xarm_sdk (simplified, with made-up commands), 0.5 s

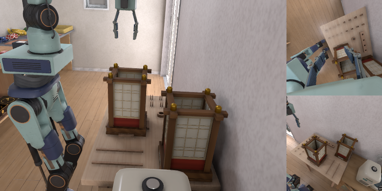R 374 156 404, 0 0 -100, 99 -11 0, 80. Base. Camera 473 -1001 601, 0 91 -41, 100 2 4
arm.set_servo_cartesian([373.5, 156.2, 404.2, -179.8, 0.1, 83.5])
arm.set_gripper_position(492)
base.move(0.0, 0.0, 0.0)

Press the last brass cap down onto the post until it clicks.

finish()
